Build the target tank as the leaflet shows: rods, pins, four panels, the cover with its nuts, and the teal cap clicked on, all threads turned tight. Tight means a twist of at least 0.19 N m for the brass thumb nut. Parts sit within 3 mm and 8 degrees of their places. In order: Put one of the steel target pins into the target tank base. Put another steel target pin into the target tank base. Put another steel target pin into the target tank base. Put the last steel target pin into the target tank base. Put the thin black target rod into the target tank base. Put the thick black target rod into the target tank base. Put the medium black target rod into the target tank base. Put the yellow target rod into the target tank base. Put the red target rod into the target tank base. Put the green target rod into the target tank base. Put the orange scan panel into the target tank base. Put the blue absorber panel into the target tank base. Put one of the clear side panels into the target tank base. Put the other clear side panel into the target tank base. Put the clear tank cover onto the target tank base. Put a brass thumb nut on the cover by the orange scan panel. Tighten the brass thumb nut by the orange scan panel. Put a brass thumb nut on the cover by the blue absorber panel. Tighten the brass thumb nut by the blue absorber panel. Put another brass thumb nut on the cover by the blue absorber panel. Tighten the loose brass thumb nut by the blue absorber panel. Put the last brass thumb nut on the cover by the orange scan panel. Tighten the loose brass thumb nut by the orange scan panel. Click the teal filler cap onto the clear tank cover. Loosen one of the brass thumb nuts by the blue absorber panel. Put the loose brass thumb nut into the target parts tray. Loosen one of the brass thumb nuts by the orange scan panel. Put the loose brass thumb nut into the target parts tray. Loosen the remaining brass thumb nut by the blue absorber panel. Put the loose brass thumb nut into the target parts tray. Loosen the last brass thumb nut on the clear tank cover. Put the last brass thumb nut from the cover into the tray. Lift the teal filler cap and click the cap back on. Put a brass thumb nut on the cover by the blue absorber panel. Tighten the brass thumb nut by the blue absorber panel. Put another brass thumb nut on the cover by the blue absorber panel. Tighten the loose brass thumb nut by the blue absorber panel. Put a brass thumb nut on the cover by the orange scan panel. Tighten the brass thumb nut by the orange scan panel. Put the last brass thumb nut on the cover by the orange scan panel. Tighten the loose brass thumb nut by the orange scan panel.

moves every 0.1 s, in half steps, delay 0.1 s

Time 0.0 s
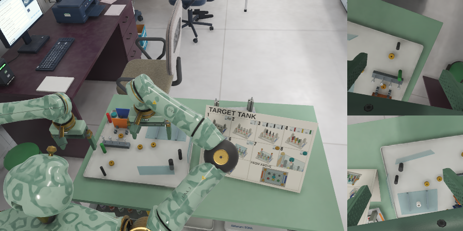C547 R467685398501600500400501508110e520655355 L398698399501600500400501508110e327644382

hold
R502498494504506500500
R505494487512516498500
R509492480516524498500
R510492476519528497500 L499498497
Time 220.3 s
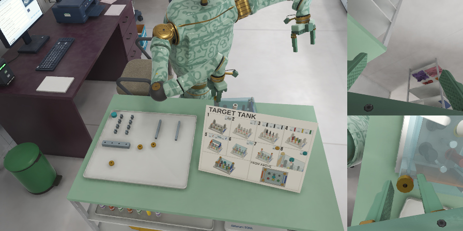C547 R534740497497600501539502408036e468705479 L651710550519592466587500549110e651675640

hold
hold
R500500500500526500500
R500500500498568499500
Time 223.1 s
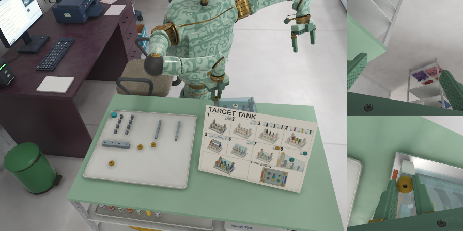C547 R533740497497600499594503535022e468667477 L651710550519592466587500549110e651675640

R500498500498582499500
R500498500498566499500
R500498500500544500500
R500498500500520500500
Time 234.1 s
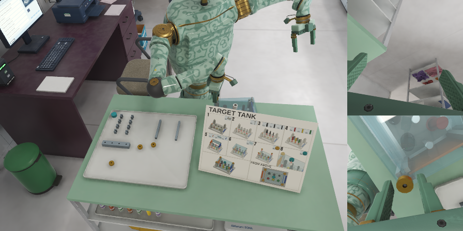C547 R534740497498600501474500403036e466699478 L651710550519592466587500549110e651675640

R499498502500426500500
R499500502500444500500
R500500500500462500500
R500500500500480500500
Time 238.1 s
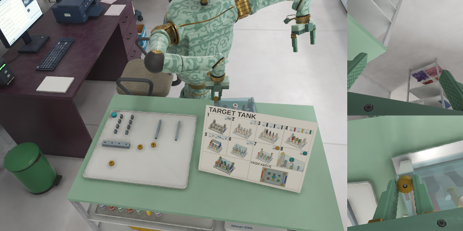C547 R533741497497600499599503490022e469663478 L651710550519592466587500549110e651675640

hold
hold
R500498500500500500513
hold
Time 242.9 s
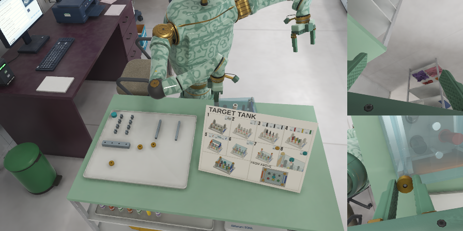C547 R534741497498600501487501401022e466700478 L651710550519592466587500549110e651675640

R498500499500610500500
R498500499500608500500
R498500499500610500500e497472497
R500500500500610500500
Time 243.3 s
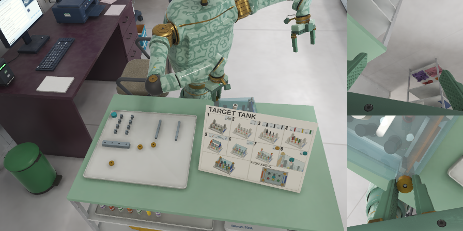C547 R534741497500600501418500442022e464693477 L651710550519592466587500549110e651675640

R500500500500610500500
R500500500500610500500
R500500500500610500500
R500500500500608500500
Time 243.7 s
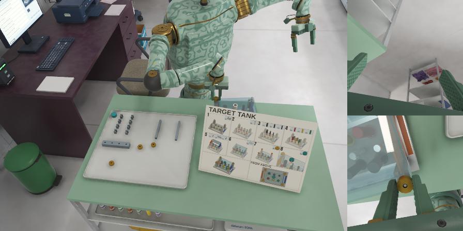C547 R533741497500600500402500521022e464687476 L651710550519592466587500549110e651675640

R500500500500608500500e503478499
R500500500500610500500
R500500500500610500500
R500500500500610500500
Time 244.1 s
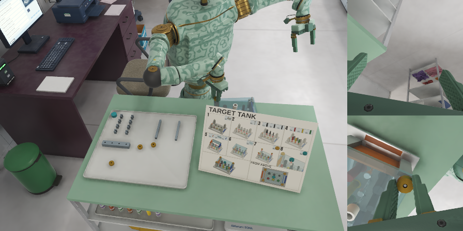C547 R533741497500600498448501586022e465681476 L651710550519592466587500549110e651675640

R500500500500608500500
R500498500500600500500
R500498500500588500500
R500498500500574500500
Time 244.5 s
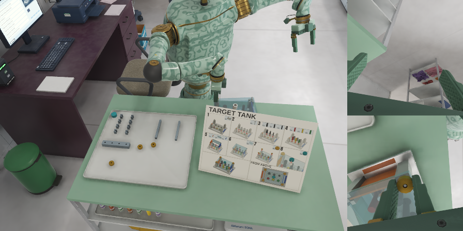C547 R533741497498600498525502597022e466674476 L651710550519592466587500549110e651675640

R500498500500558500500
R500498500500534500500
hold
hold
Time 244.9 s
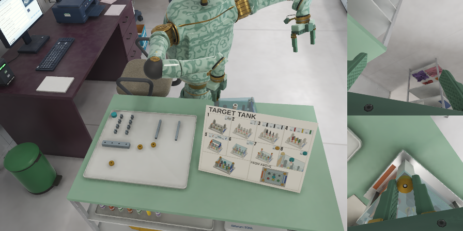C547 R533741497498600499562503578022e467670476 L651710550519592466587500549110e651675640

R500498500498524499500
R500498500498542499500
R500498500500534500500
hold
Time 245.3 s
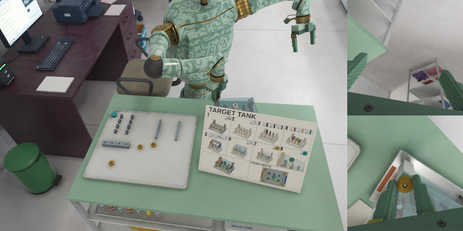C547 R533741497498600498574503567023e467669477 L651710550519592466587500549110e651675640

hold
R499500502500500500512
hold
hold
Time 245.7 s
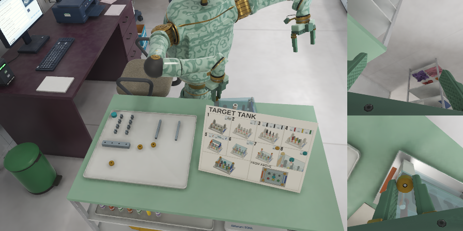C547 R533741497498600499577503563033e467669477 L651710550519592466587500549110e651675640

hold
R500496500
R500484500e496496500
R496470498498500499504e492486503
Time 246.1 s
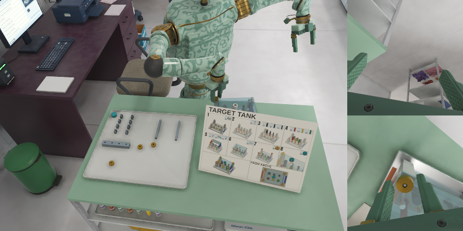C547 R533740497498600499577503563035e467669477 L651710550519592466587500549110e651675640

R485464494498494499500e481486505
R472466488500488500500e465486507
R454480476500482500500e442502508
R434494465500478500500
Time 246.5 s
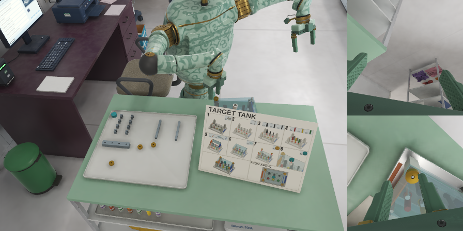C547 R530733495498600498573503568039e463666478 L651710550519592466587500549110e651675640

R418500458500474500500
R409500453500470500500
R406500451499468502500
R406500451499468502500
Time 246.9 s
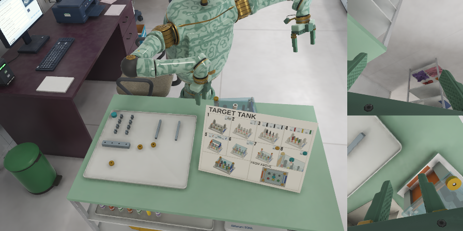C547 R512733485500600499558502581039e442670482 L651710550519592466587500549110e651675640

R405500448499470502500
R403500448499470502500
R404500450497468501500
R405500448497468501500
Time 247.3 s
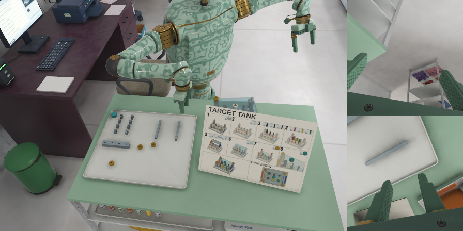C547 R491733474500600499538501593039e423676493 L651710550519592466587500549110e651675640

R403500448499468502500
R405500448499468502500
R405498448499468502500
R404498450499470502500
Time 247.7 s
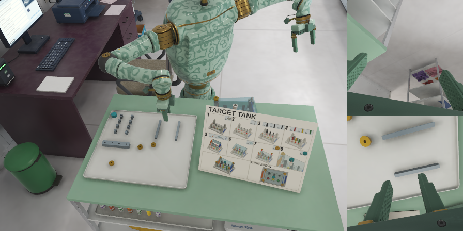C547 R471733464500600499514501599039e412680504 L651710550519592466587500549110e651675640

R402498449499470502500
R405500448497470501500
R412504452497470501500
R419510457499472502500
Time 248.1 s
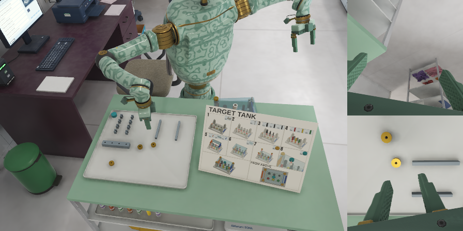C547 R450733453501600500491501600039e407681511 L651710550519592466587500549110e651675640

R435528464499474502500
R455548474499476502500
R478560486497480501500
R493560495497482501500
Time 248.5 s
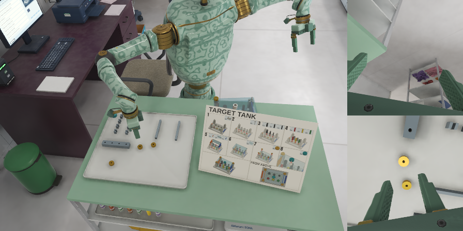C547 R438741446500600501473500596039e406681512 L651710550519592466587500549110e651675640

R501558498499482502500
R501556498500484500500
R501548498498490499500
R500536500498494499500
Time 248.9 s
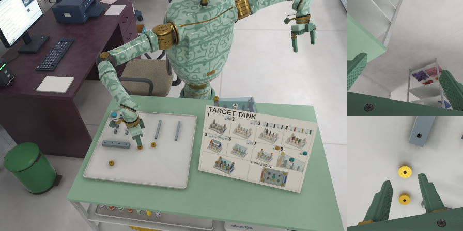C547 R437753446500600501461499592039e407682510 L651710550519592466587500549110e651675640

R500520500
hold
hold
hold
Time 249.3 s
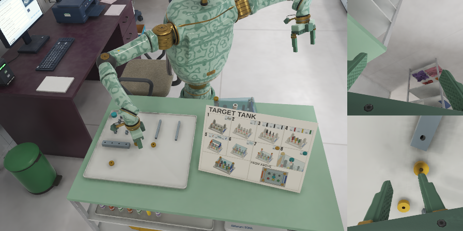C547 R437757446500600500459500591039e408683509 L651710550519592466587500549110e651675640

hold
R500496500
R499486502500498500500
R498474506
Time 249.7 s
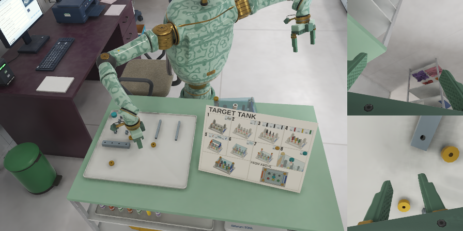C547 R437757446500600500459500591039e408683509 L651710550519592466587500549110e651675640

R489472515499494502500
R477478527499490502500
R465488542500486500500
R457498549500484500500
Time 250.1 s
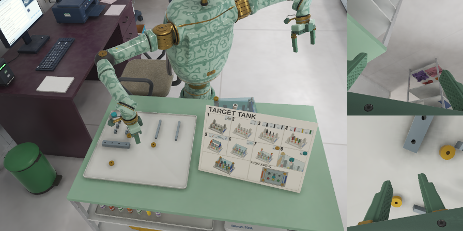C547 R434752450500600499454500589039e405682514 L651710550519592466587500549110e651675640

R460510548500484500500
R465518542502486501500
R478524526502492501500
R491526511500496500500
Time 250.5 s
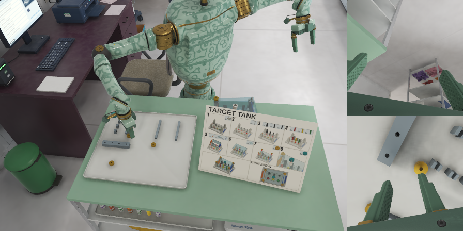C547 R426754460500600500445500583039e400681524 L651710550519592466587500549110e651675640

R497518503
hold
hold
hold
R502488501
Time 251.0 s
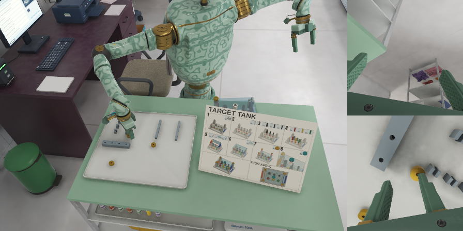C547 R425757460500600500444500583039e399682525 L651710550519592466587500549110e651675640

R502480501500502500500
R499482502500512500500
R497488501500524500500
R498490499501534498500e499502502
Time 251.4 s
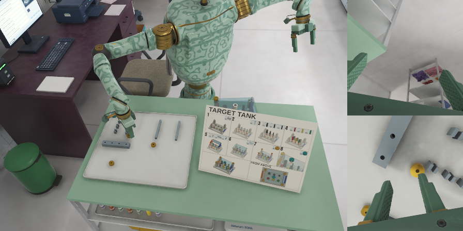C547 R426754460500600500447500585039e399681525 L651710550519592466587500549110e651675640

R500490500501536498500e499504502
R498490504502536501500e498502504
R497490507502536501500
R495494507501536498500
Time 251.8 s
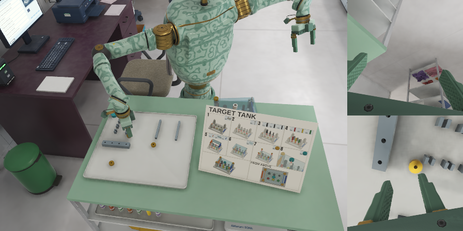C547 R425752460500600500470500596039e399681526 L651710550519592466587500549110e651675640

R494498508501536498500
R494500508500538500500
R494500508500536500500
R494502508500536500500
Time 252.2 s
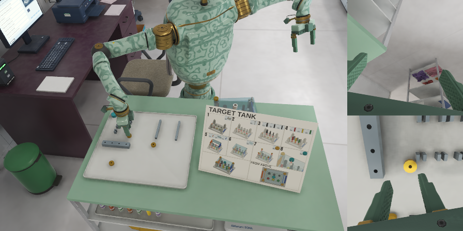C547 R424752462500600500498500600039e398681528 L651710550519592466587500549110e651675640

R494504508500536500500
R494504508501536498500
R495506507501536498500e498506504
R496508505500536500500
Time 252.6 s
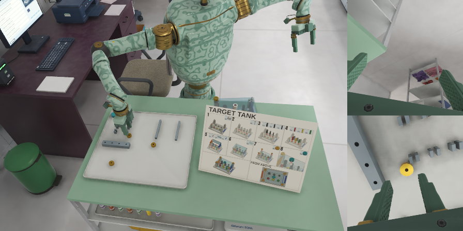C547 R423752464500600500525500597039e398680529 L651710550519592466587500549110e651675640

R497508503500536500500
R498508504501536498500
R499510502501534498500
R499514502500520500500
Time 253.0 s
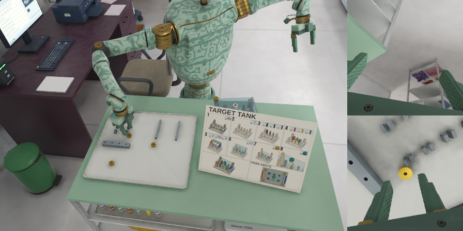C547 R423754465500600500551500586039e397680530 L651710550519592466587500549110e651675640

R499514502
R500508500500502500500
R500502500
hold
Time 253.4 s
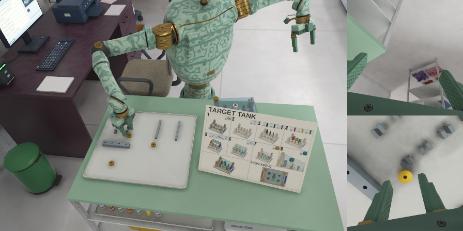C547 R422757465500600500559500581039e398680529 L651710550519592466587500549110e651675640

hold
R500518500
R500534500
R500534500
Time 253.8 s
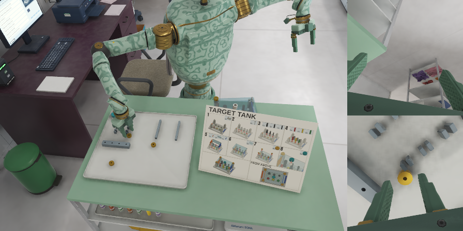C547 R422760465500600500559500581039e398680529 L651710550519592466587500549110e651675640

R500524500
hold
R500502500
hold
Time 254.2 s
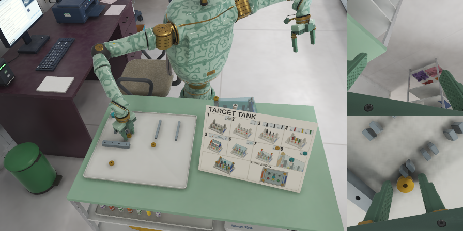C547 R422764465500600500559500581039e398680527 L651710550519592466587500549110e651675640

R499500502500500500460
hold
hold
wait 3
R500490500
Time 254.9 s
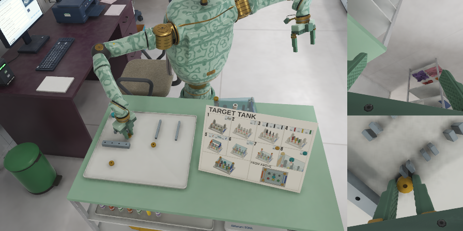C547 R422764465500600500559500581022e398680527 L651710550519592466587500549110e651675640

R500476500
R500456500500494500500
R499440502500486500500e494498519
R499432502500478500500e495502517
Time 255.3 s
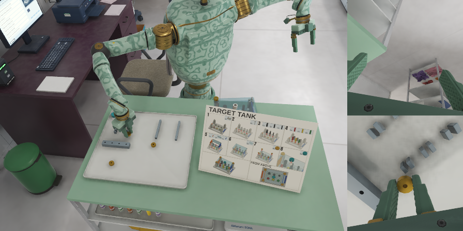C547 R422759465500600500558500582022e398680529 L651710550519592466587500549110e651675640

R499430502502470501500
R499432502502464501500
R502432501500462500500
R509434504500462500500
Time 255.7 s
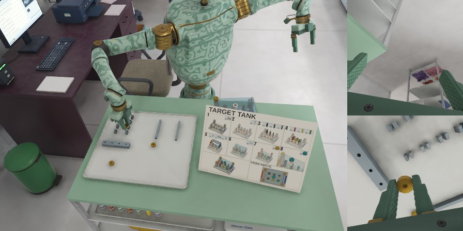C547 R422744465500600500539500592022e397679532 L651710550519592466587500549110e651675640

R518438508500462500500
R534448512500462500500
R549464517502464501500e503504488
R559480519502464501500
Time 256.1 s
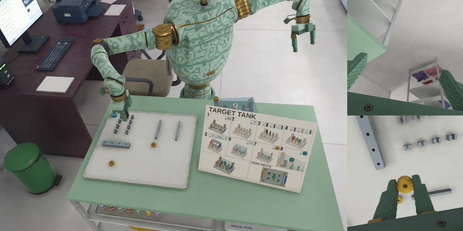C547 R427731466501600500511500599022e397678532 L651710550519592466587500549110e651675640

R564492519500462500500
R565498521500462500500
R565500521500462500500
R565500521500464500500
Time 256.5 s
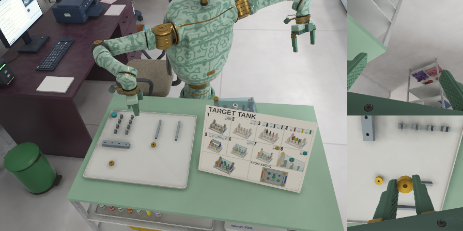C547 R440728470500600500483500599022e398678529 L651710550519592466587500549110e651675640

R565498521501464498500
R565498521501462498500
R565500521500462500500
R565500521500462500500
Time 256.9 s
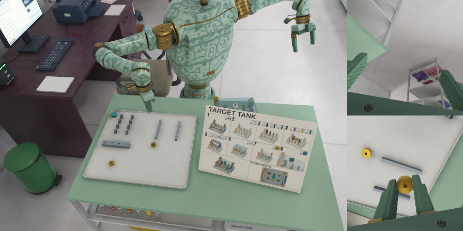C547 R454728474500600500457500590022e400679523 L651710550519592466587500549110e651675640

R565500521500464500500
R565500521501464498500
R565498521501462498500
R565498521500462500500
